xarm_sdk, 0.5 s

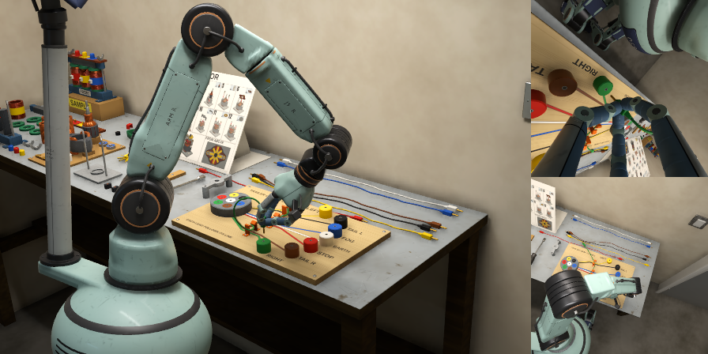R 195 -152 99, -11 63 -77, -7 77 64, 3, tips 0 -4 145, 11 4 147, -12 5 146. Base. Camera -943 -976 782, 75 54 -38, 57 -82 -5
arm.set_servo_cartesian([195.3, -151.7, 98.8, 140.5, -2.2, -173.1])
arm.set_gripper_position(19)
arm.move_thumb(0.0, -4.5, 144.9)
arm.move_index(10.8, 3.9, 146.9)
arm.move_middle(-11.8, 4.9, 146.3)
base.move(0.0, 0.0, 0.0)

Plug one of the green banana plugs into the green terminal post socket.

arm.set_servo_cartesian([195.3, -148.7, 83.6, 137.9, -2.3, -173.3])
arm.set_gripper_position(0)
arm.move_thumb(0.0, 1.4, 141.7)
arm.move_index(-6.3, -3.4, 137.0)
arm.move_middle(4.1, -2.3, 137.3)
base.move(-0.1, 0.1, 0.0)
